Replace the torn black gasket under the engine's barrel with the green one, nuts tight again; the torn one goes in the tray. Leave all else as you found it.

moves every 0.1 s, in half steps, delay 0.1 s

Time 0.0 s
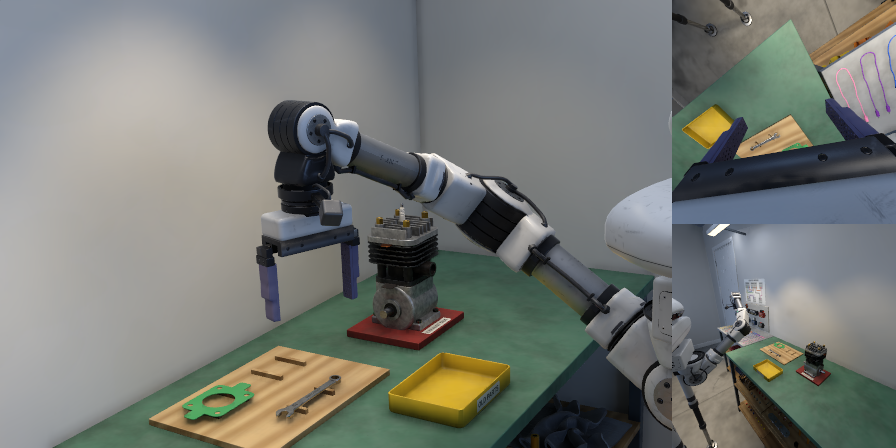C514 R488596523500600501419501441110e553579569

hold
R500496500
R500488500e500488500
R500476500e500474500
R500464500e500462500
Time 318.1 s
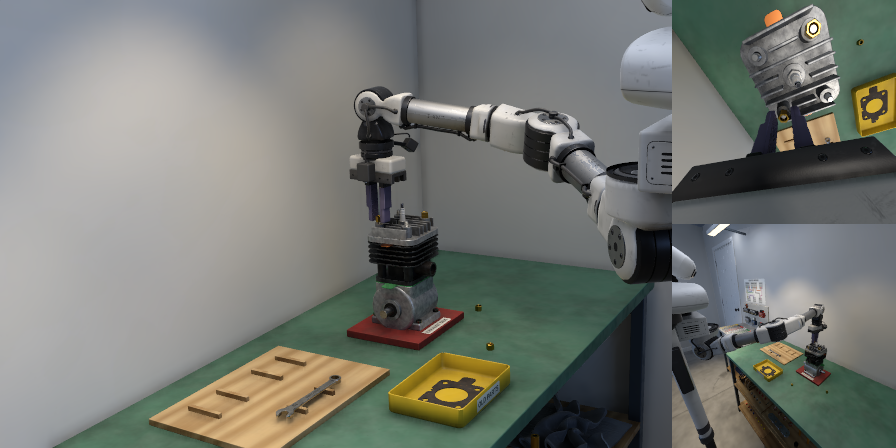C514 R516609686501600500586499450020e590565637

R500500500500380500500
R500500500500380500500
R500500500500380500500
R500500500500380500500
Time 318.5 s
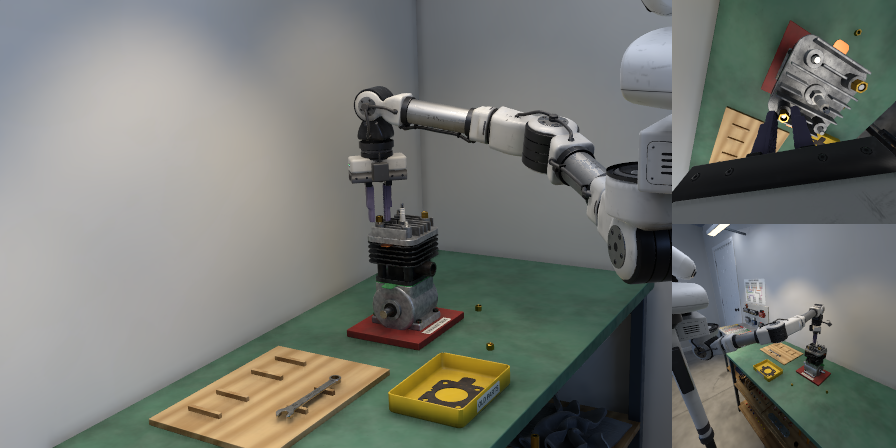C514 R516609686501600500594499534020e590567638

R500500500502380500500
R500500500502382500500
R500498500500382500500
R500500500500380500500
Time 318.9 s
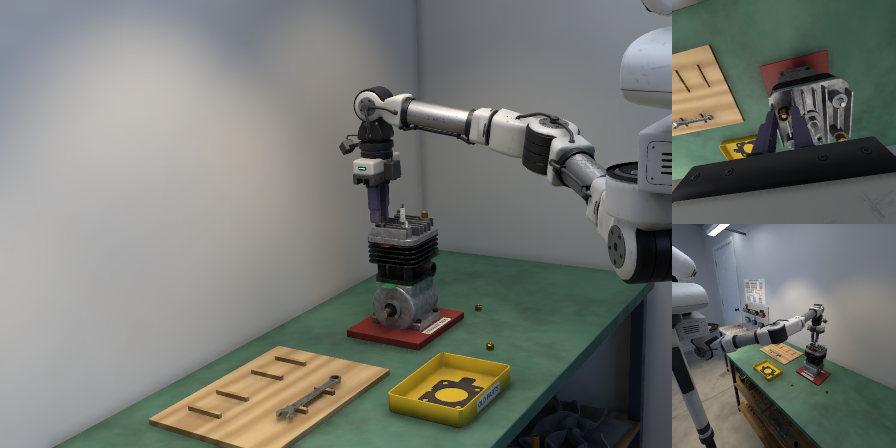C514 R516609686501600500535499594020e590568638

R500500500500380500500
R500500500500380500500
R500500500500380500500
R500500500500380500500
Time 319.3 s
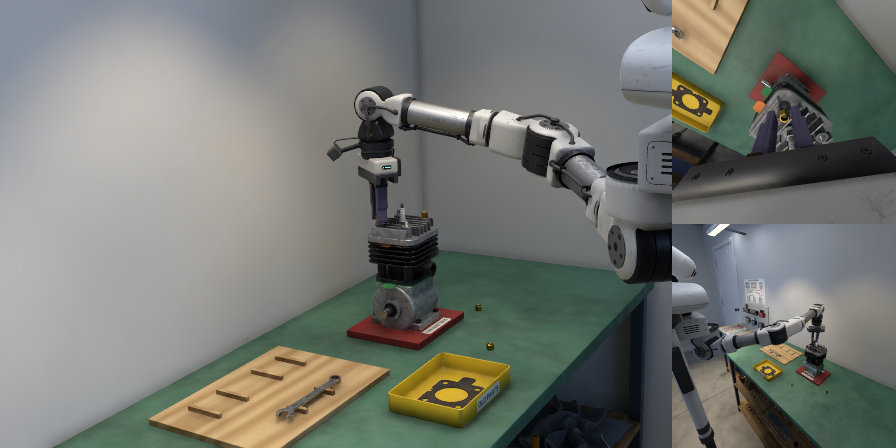C514 R516609686501600500450500587020e590569638

R500500502500382500500
R500500500500382500500
R500500500500380500500
R500500500500380500500
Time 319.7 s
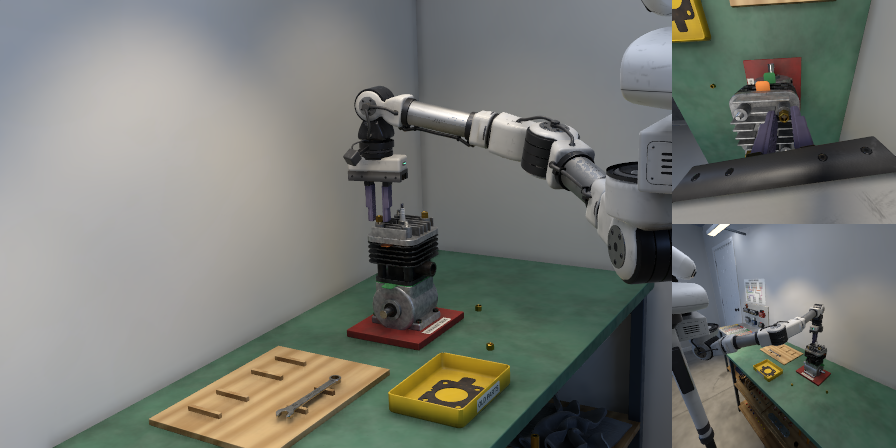C514 R516609686500600500402500518020e590569638

R500500500502380500500
R500500500502388500480
R500500500500430500500
R500500500500474500500
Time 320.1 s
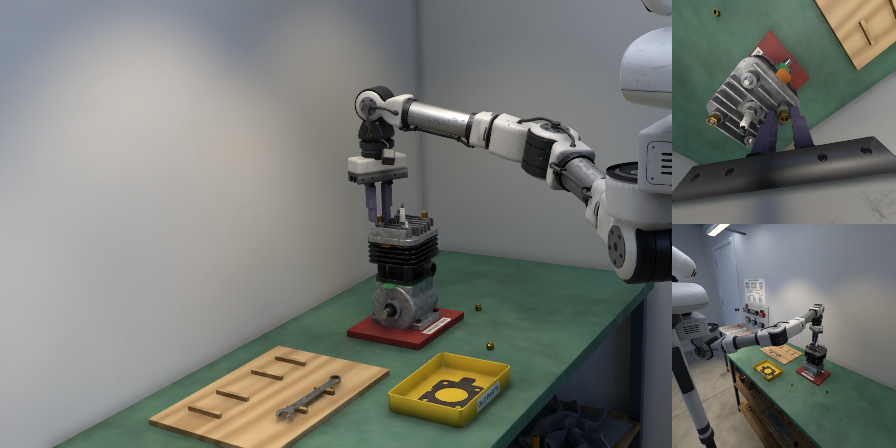C514 R516609686500600500415500447014e590570638

hold
hold
hold
R500500500500548500500
R500500500498596500500
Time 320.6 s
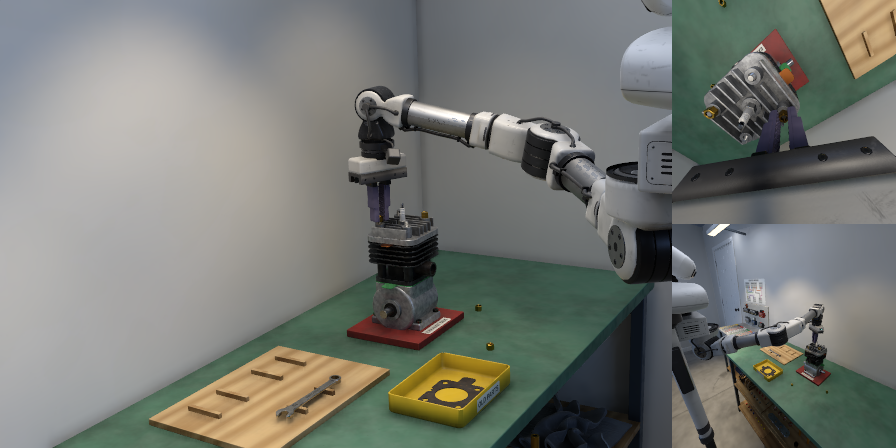C514 R516609686500600500414500448012e590570638

R500500500498618500500
R500500500500620500500
R500500500500620500500
R500500500498618500500
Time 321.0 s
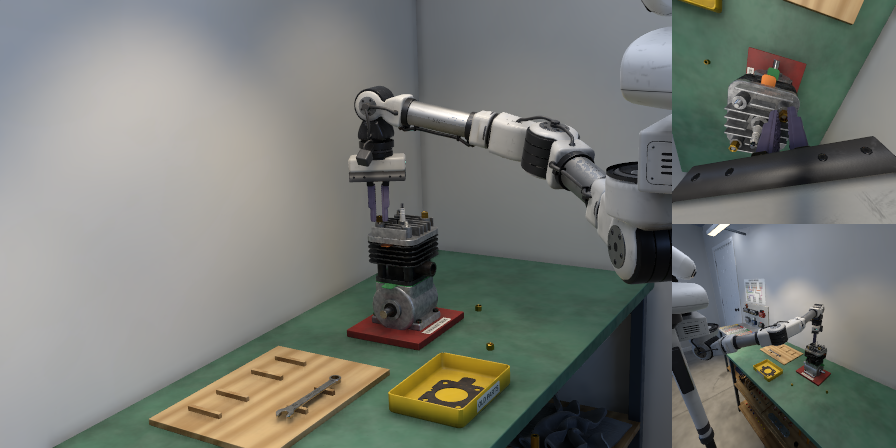C514 R516609686501600500405500530012e590569638

R500500500500618500500
R500500500500620500500
R502500500500620500500
R502500500500620500500e498502502
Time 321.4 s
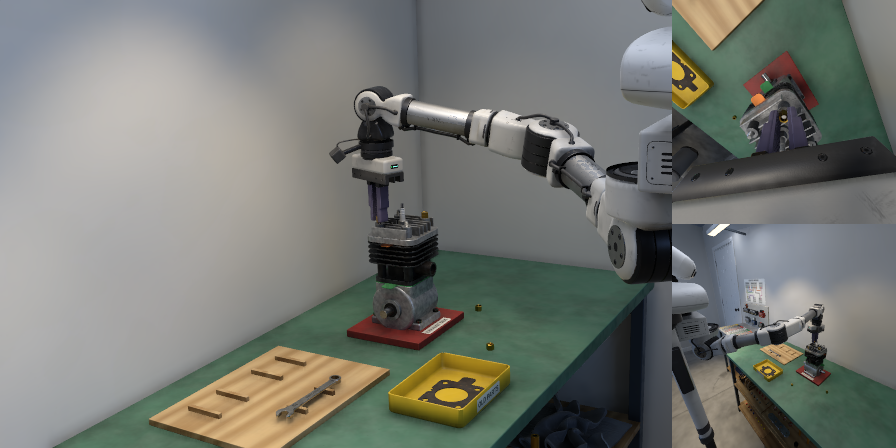C514 R516609686501600500462500592012e590568638

R502500500500620500500
R502500500500620500500
R502500500498620500500
R502500500500620500500
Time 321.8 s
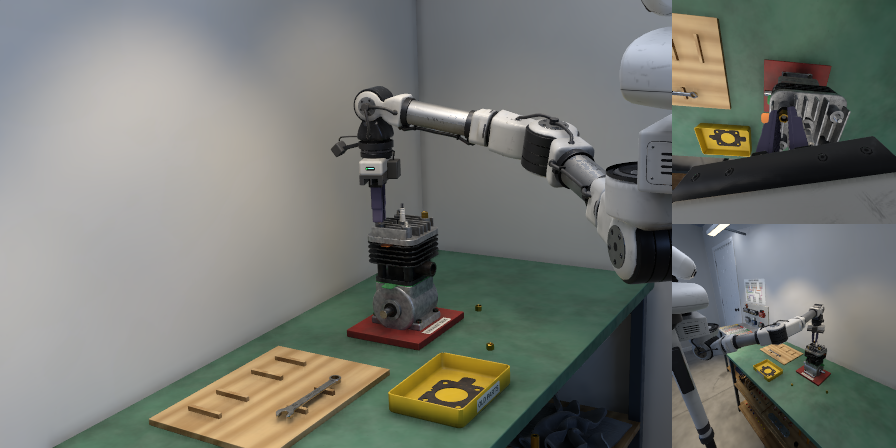C514 R516609686501600500546499589012e590568638

R502500500500620500500
R502500498500618500500
R502500498500618500500
R500500498498620500500
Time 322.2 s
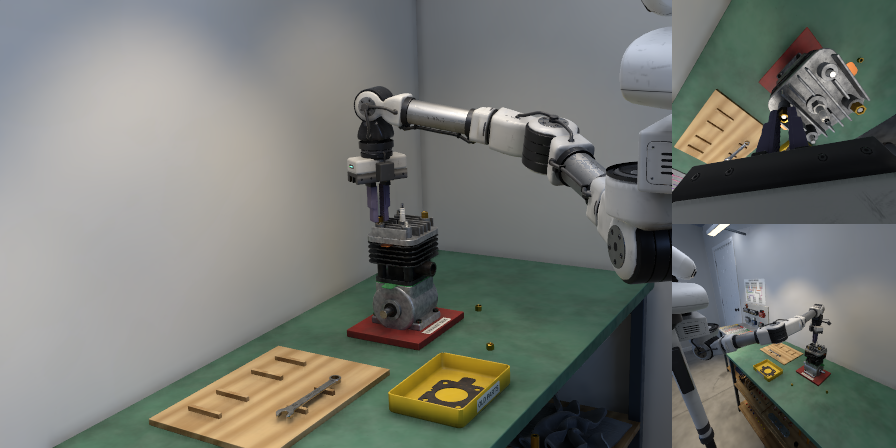C514 R516609686501600501598499522012e590566638

R500500498498620500500
R500500498500620500500
R500500500500620500500
R500500500500620500500
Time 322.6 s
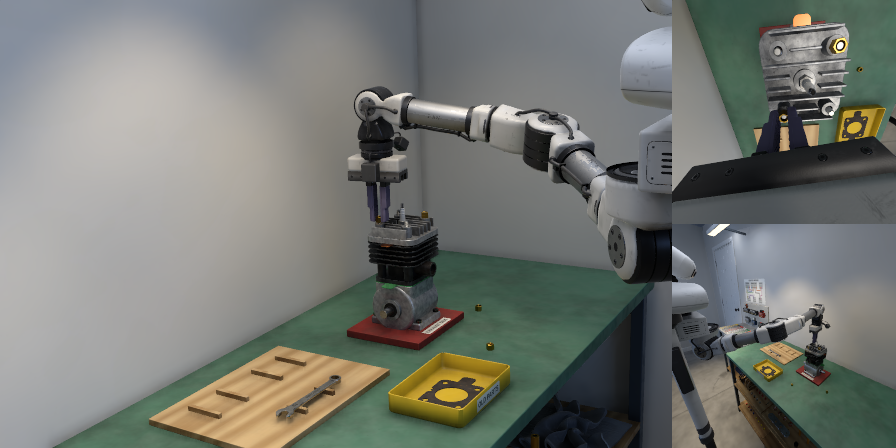C514 R516609686501600500579500439012e590565637

R500500500500618500500
R500500498500610500510
R500500498500572500508
hold
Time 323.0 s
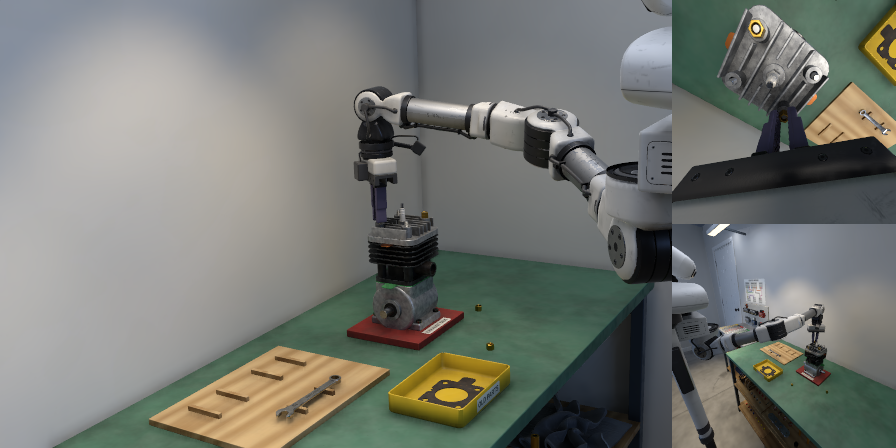C514 R516609686501600500511500401012e590563637

R500500500
R500500500500500500500
hold
R500500500500492500500
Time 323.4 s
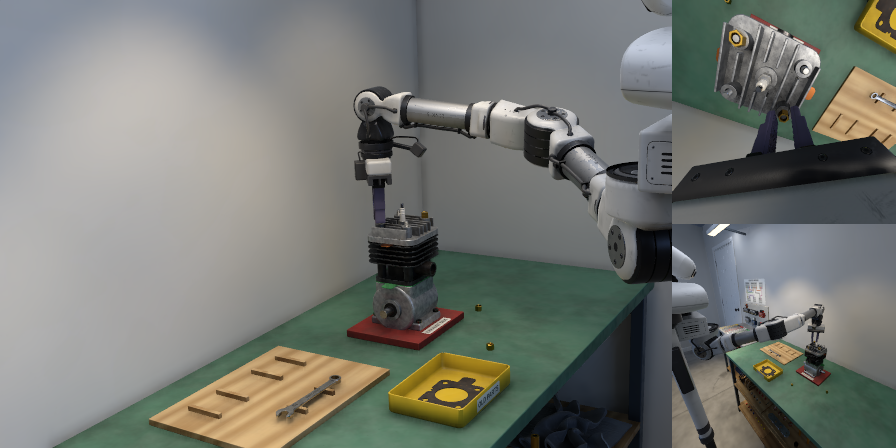C514 R516610686501600500505500400020e590563637

R500500500500452500500
R500500500500408500500
R500500500500384500500
R500500500500380500500
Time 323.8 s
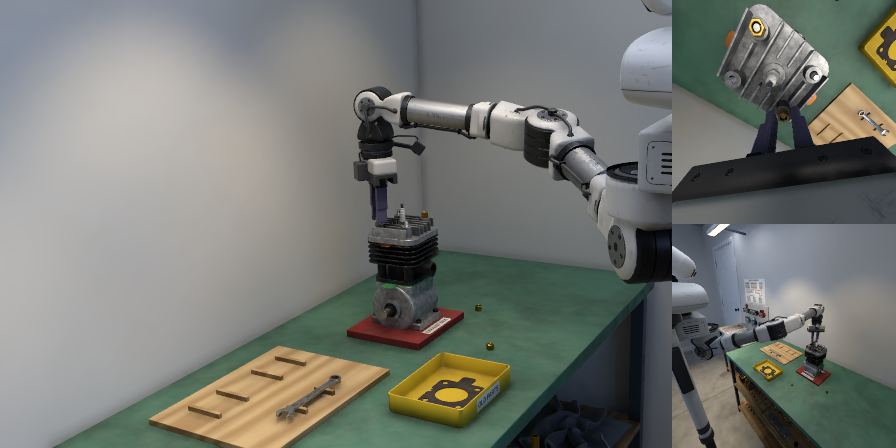C514 R516609686501600500548500412020e590564637

R500500500500380500500
R500500502500380500500
R500500502500380500500
R500500500500382500500
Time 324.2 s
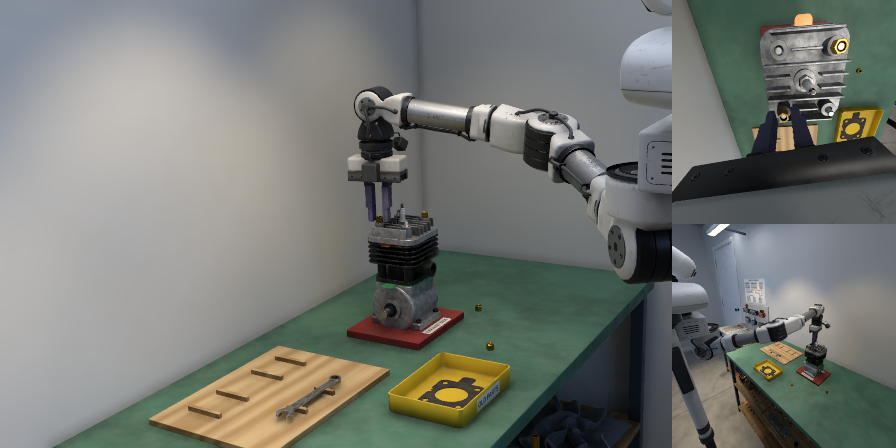C514 R516609686501600500598499481020e590566637

R500500498500382500500
R500500500500380500500
R500500500500380500500
R500500500500380500500
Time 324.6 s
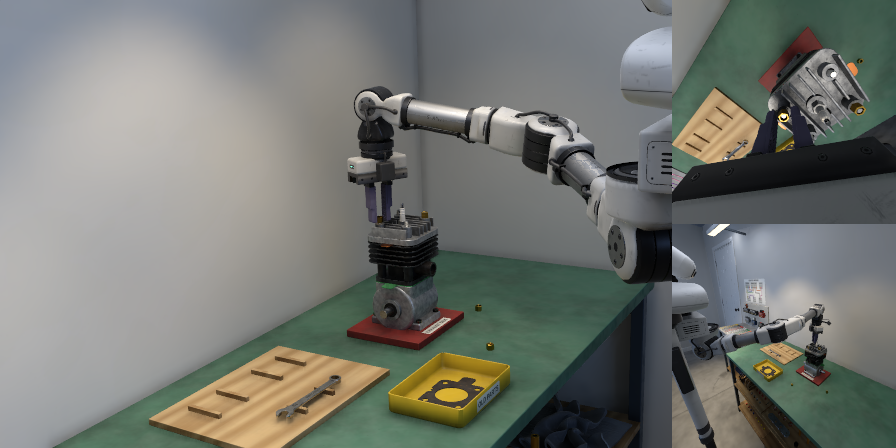C514 R516609686501600500578499562020e590567638

R500500500500380500500
R500500500500380500500
R500500500500380500500
R500500500500382500500
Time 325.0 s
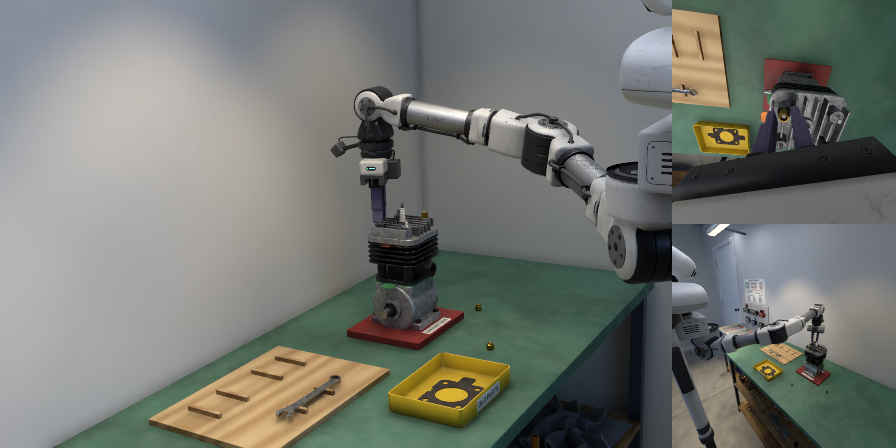C514 R516609686501600500502500600020e589568638

R500500500500382500500
R500500500500380500500
R500500500500380500500
R500500500500380500500
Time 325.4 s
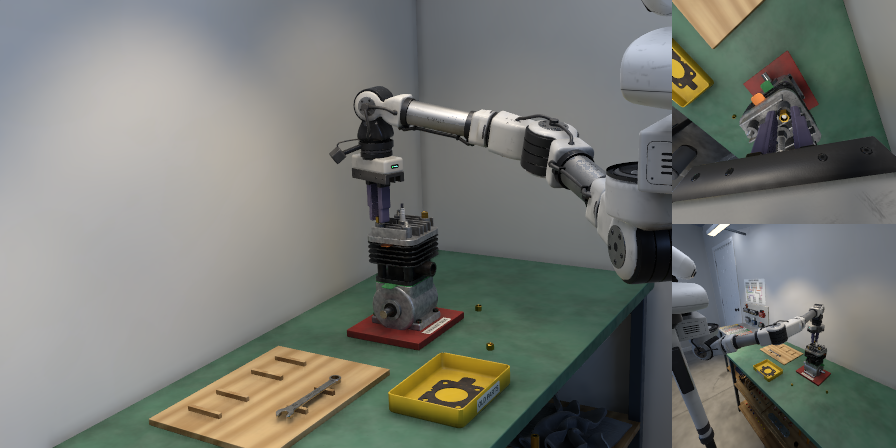C514 R516609686501600500425501566020e589569638

R500500500500380500500
R500500500500380500500
R500500500500382500500
R500500500500390500480
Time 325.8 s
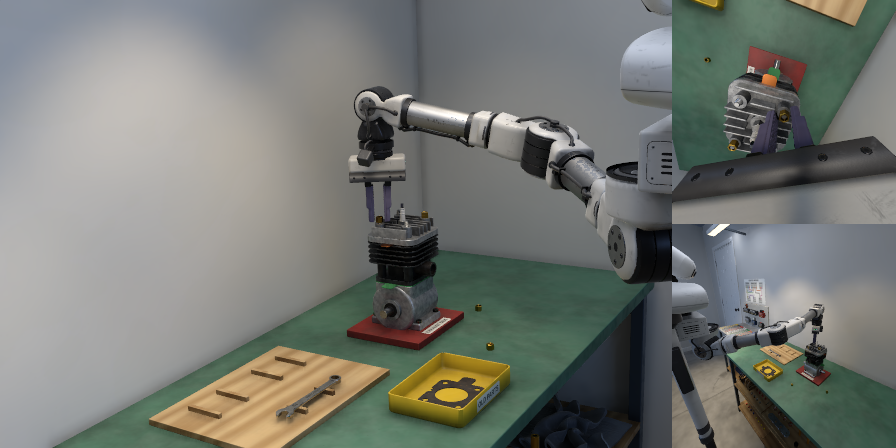C514 R516609686501600500401501485020e590570638

R500500500500428500500
hold
R500500500500496500500
hold
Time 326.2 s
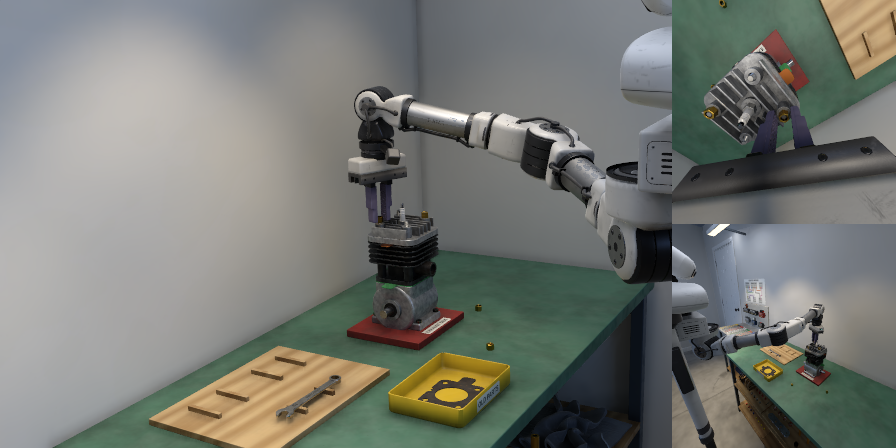C514 R516609686501600500416501445012e590570638

hold
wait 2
R500500500500548500500
R500500500500596500500
R500500500500618500500
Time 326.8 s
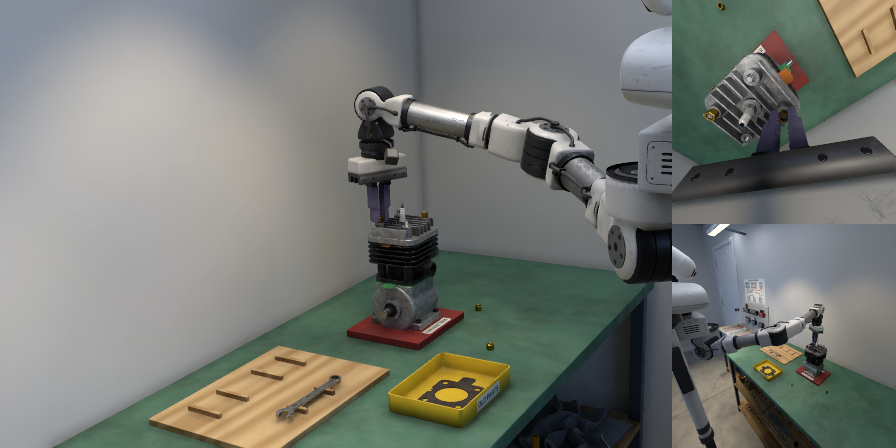C514 R516609686501600500406501466012e590569638

R500500500500620500500
R500500500500620500500
R500500500500620500500
R500500500500620500500e502506500
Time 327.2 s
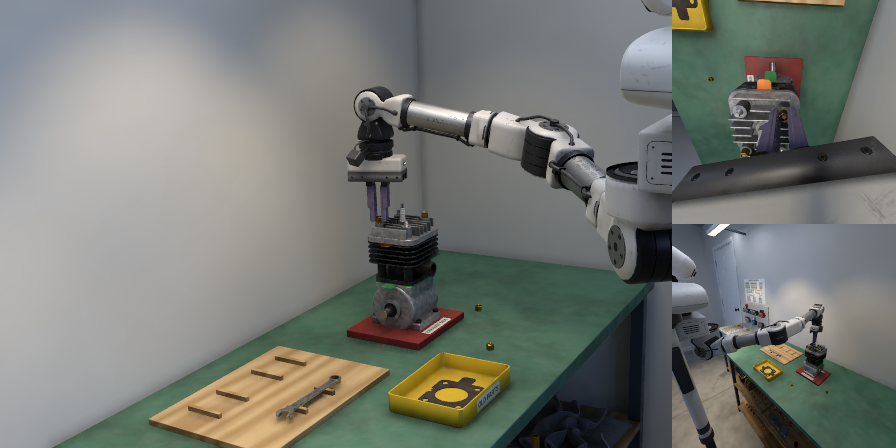C514 R516609686501600500413501550012e590568638

R500500500500618500500
R502500500500618500500
R502500500500620502500
R502500500500620500500
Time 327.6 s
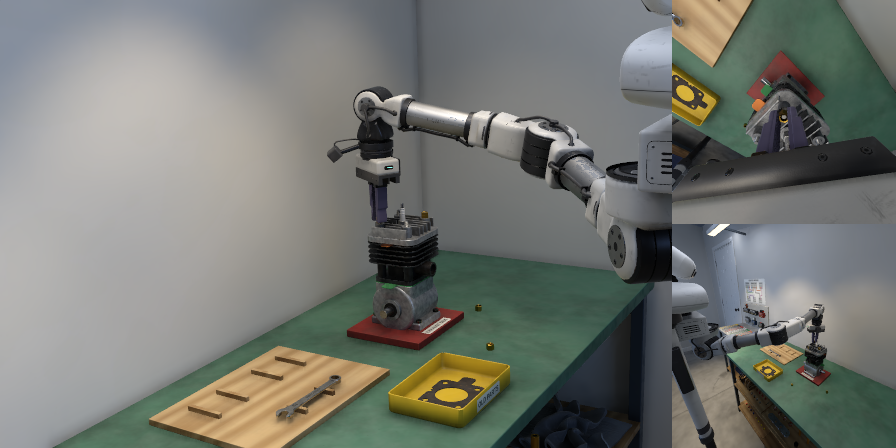C514 R516610686501600500482500598012e590569638

R502500500500620500500
R502500500500620500500
R502500500498620500500
R502500500498620500500
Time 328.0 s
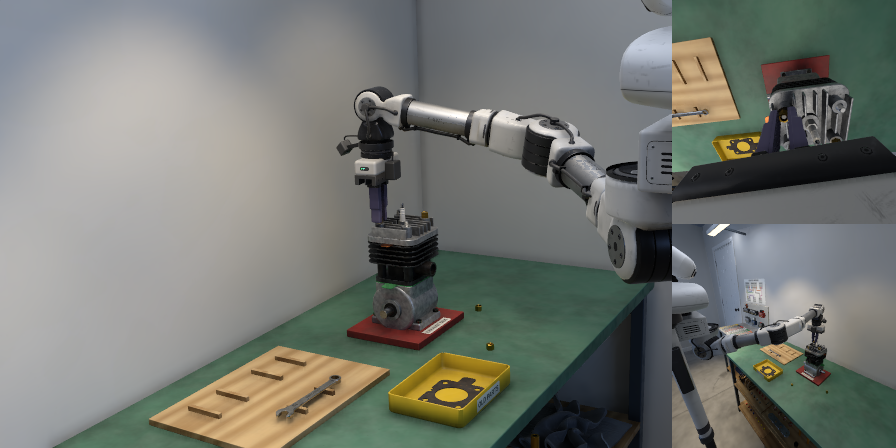C514 R516610686501600500564499577012e590568638

R502500498500620500500
R502500498500620500500
R500500498498618500500
R500500498498618500500
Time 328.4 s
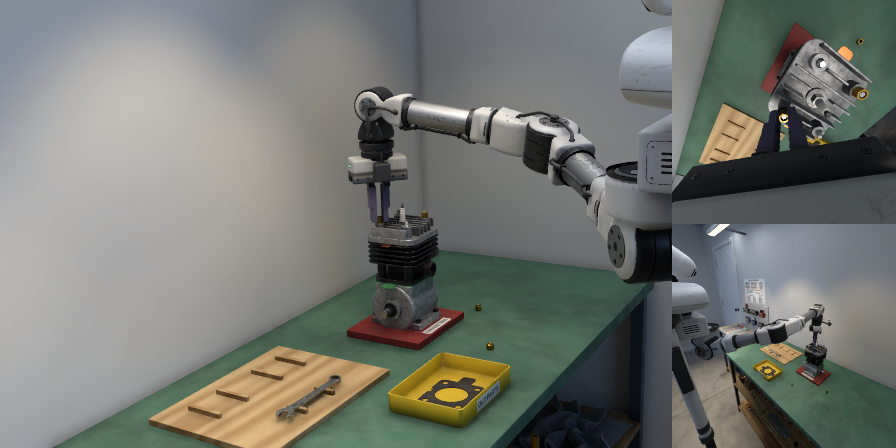C514 R516610686500600501600500500012e590566638

R500502498498620500500
R500502498498620500500
R500502500500620500500
R500502500500620500500
